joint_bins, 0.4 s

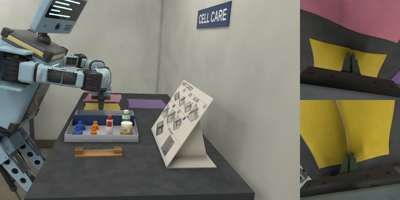R joints 108 -5 -94 87 82 -87 0, 400 118 15, 0 0 -100, 100 6 0, 2. L joints 103 72 -89 127 -100 83 -32, 388 327 15, 0 0 -100, 100 6 0, 2. Torso joints 411. Base. Camera 572 -1493 462, 7 97 -22, 100 -6 5

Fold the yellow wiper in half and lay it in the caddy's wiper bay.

136 129 137 132 135 119 130 7 137 130 137 131 141 140 127 7 128 128 128 128
